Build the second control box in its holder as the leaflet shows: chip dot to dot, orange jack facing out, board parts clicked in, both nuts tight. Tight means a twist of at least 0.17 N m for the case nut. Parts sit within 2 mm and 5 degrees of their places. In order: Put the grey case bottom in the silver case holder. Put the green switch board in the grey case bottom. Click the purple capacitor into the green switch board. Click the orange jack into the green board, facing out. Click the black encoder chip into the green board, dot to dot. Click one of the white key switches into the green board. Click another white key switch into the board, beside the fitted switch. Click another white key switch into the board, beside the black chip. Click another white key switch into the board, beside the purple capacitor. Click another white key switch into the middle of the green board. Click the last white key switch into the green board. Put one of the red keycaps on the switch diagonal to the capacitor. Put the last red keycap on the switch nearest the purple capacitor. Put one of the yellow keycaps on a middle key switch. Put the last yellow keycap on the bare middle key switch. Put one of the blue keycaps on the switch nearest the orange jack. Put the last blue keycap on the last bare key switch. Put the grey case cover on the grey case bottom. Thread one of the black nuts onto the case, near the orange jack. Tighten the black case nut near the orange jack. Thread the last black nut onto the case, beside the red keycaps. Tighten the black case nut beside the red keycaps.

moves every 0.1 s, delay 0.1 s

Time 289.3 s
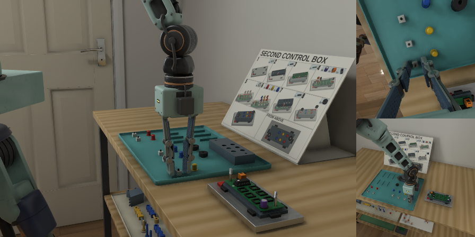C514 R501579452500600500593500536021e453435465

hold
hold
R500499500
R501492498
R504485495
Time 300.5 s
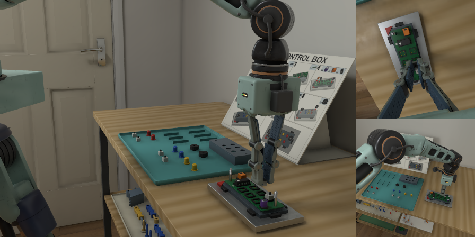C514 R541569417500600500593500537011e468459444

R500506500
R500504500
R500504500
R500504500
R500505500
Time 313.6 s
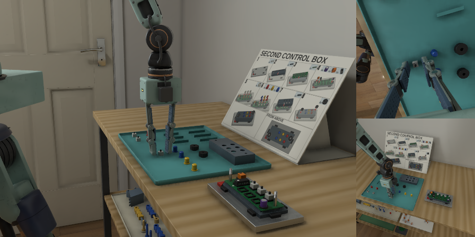C514 R488578486500600500593500537030e444432484

R500500500500500500470
hold
hold
hold
hold
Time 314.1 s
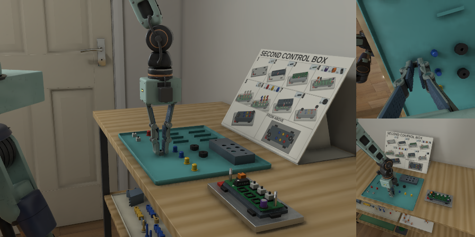C514 R488578486500600500593500537012e445432484

hold
R500499499
R501493497
R504487493
R509484485
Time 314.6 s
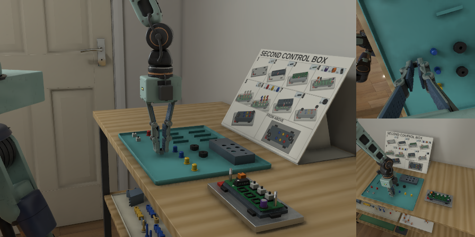C514 R489576485500600500593500537011e444431484

R515483475
R521484466
R524485460
R525487457
R526489456
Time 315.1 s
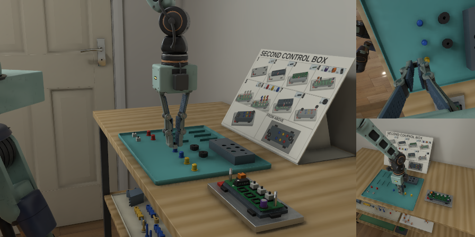C514 R499568469499600500593501537011e445428475

R526491456
R526491456
R526492455
R526493455
R526495456
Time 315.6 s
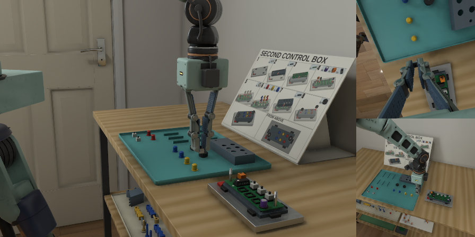C514 R514563445499600500593501537011e451432463

R526495456
R527496455
R526498456
R524500459
R522501463
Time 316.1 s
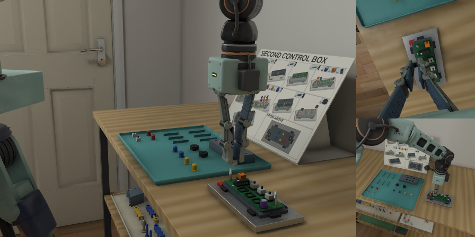C514 R529561421499600500593501537011e459443450

R519504469
R515507475
R509509486
R504509494
R501506499
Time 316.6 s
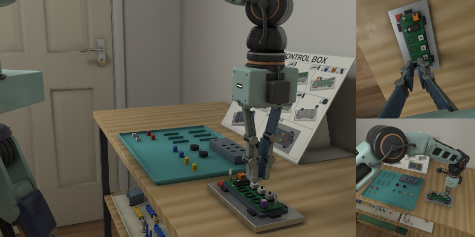C514 R537564408499600500593501537011e465455440

R500503500
hold
hold
R500507500
R500513501
R500515501
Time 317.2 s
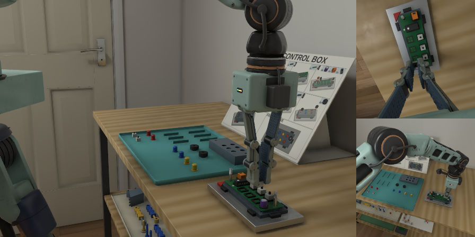C514 R537566408500600500593500537011e465456440

R500512500
R500509500
R501507500
R501504500
R500503500
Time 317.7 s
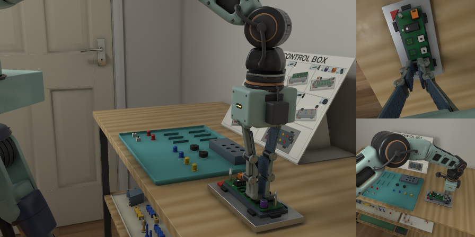C514 R537572408499600500593501536011e467460439

R500504500
R500506500
R500507500
R500509500
R500510500
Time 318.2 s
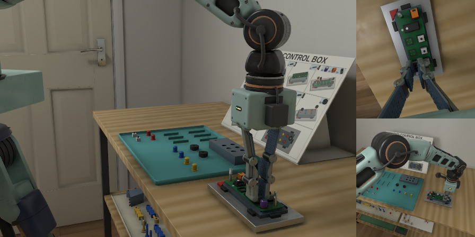C514 R537573408500600500593500537011e467460439

R500511500
hold
hold
R500505500
R500501500500500500510
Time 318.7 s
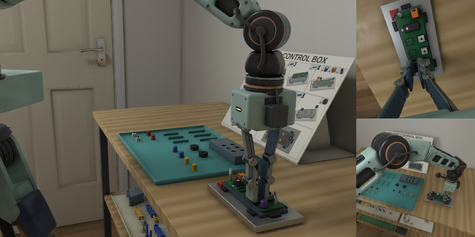C514 R537573408500600500593500536011e467461439

R500500500500500500504
R499500500
hold
hold
hold
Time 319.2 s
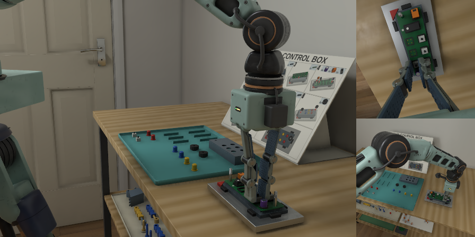C514 R537573408500600500593500536015e467460439

R500499500
R500492500
R499484502500500500515
R493481512
R486483524e491473520
R480486536e488469527
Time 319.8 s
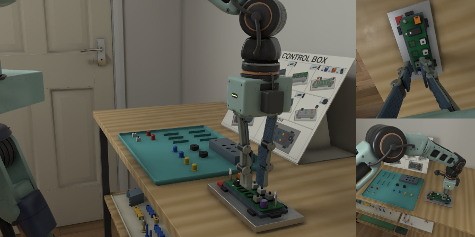C514 R535567412500600500593500537026e465455441

R475490543
R474494544
R473496546
R474497546
R473498547
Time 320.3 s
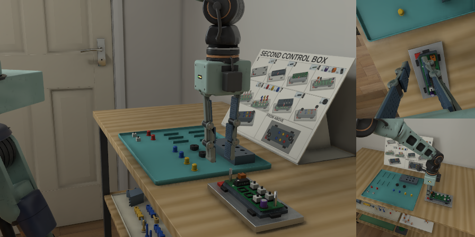C514 R520563435500600500593500537030e456438456

R473499546
R473500546
R474500546
R474501546
R473501546
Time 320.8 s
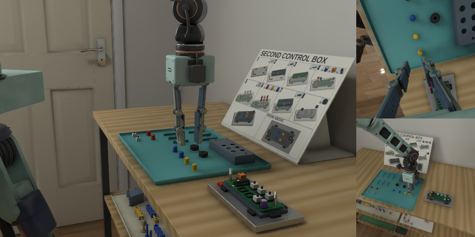C514 R505562460500600500593500537030e446428469

R472502546
R474502545
R474503545
R473503546
R473504546
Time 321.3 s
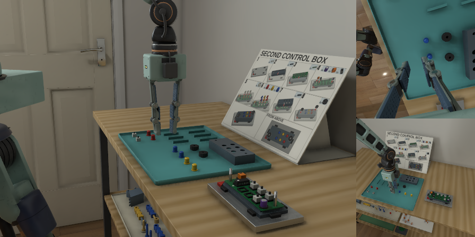C514 R490563484500600500593500537030e437424481

R474505545500501501500
R474506546
R476507542
R478507539501500500500
R481508532
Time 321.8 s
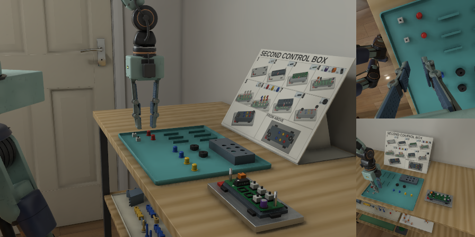C514 R475566508500600499593501536030e428423493

R485510526
R492511515
R497510507
R499506502
hold
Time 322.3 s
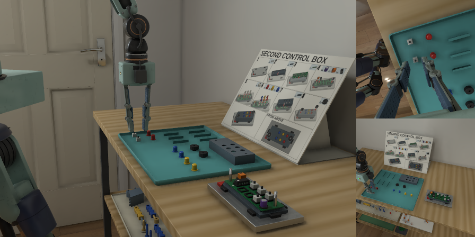C514 R469572518500600500593500536030e426426500

hold
R500506500
R500513500
R500514500500499500500
R500511500
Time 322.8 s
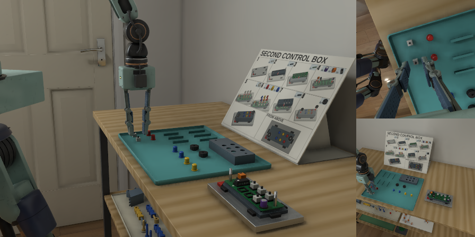C514 R469575518500600500593500536030e428428501

R500507500
R500505500
hold
hold
R500500500500500500470
